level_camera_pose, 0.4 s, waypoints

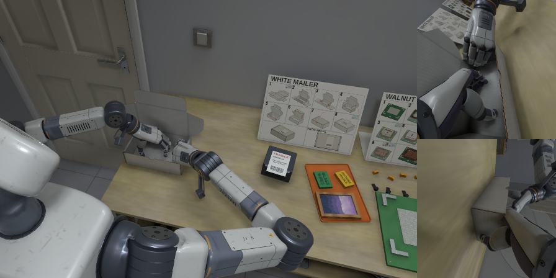R -66 865 750, 13 60 79, -99 -1 17, 4, tips 17 38 123, 20 57 124, 5 57 124, -12 57 122, -28 58 109. L -191 878 756, 0 100 1, -100 0 -10, 69, tips 14 -5 124, 21 -89 125, 4 -90 125, -13 -90 122, -28 -92 108. Base. Camera 894, 1 72 69, 100 -2 0
R484716438513560579401499517004t500500500i500500500m500500500r500500500l500500500 L452719439500600501400500490069t500500500i500500500m500500500r500500500l500500500 B500500500

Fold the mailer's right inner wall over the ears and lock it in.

R484720441512564576401501515000t500512496i500496499m500499499r500498499l501499500 L449718440488599498401488499046t502482500i500513500m500507500r500509500l500509501
